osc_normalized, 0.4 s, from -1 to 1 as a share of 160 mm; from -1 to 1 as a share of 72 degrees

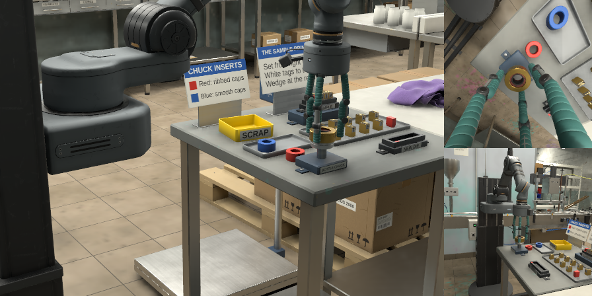R 625 14 84, -1 0 -100, -4 100 0, 66. Base. Camera -375 -1072 537, 53 79 -32, 83 -56 0

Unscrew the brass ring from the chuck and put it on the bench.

[0.001, 0.000, -0.002, 0.001, -0.004, -0.537, 0.59, 0.000, 0.000, 0.000]
